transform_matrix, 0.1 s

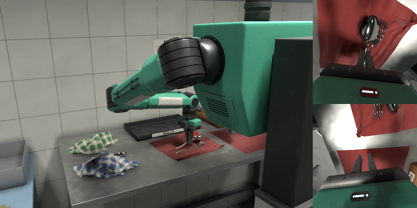R 398 -274 72, -1 5 -100, 100 1 -1, 18. L 475 -72 36, 1 0 -100, -98 -20 -1, 7. Base. Camera -508 642 567, 85 -46 -27, -48 -87 -3
right matrix: -0.005 1.000 -0.006 0.398 0.999 0.005 0.053 -0.274 0.053 -0.006 -0.999 0.072; gripper: 0.018
left matrix: 0.201 -0.979 0.010 0.475 -0.979 -0.201 -0.004 -0.072 0.006 -0.009 -1.000 0.036; gripper: 0.007
base: 0.000 0.000 0.000

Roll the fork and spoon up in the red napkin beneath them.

left matrix: 0.272 -0.962 0.009 0.464 -0.962 -0.272 -0.002 -0.077 0.005 -0.008 -1.000 0.043; gripper: 0.004
